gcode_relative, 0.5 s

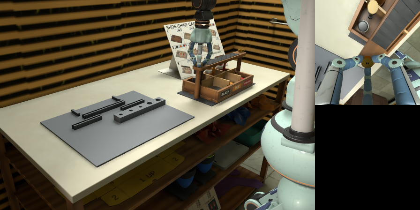R 434 -55 169, -1 1 -100, -100 -7 1, 23, tips 0 -19 146, 17 10 146, -16 10 146. Base. Camera -284 920 527, 64 -64 -43, -70 -71 2

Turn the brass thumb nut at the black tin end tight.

G91 G1 X-0.5 Y-0.2 Z0.2 A0.0 B0.0 C0.0 S31.7
M100 (thumb) 0.0 -11.2 2.9
M100 (index) 11.5 6.8 4.1
M100 (middle) -11.3 7.4 3.8
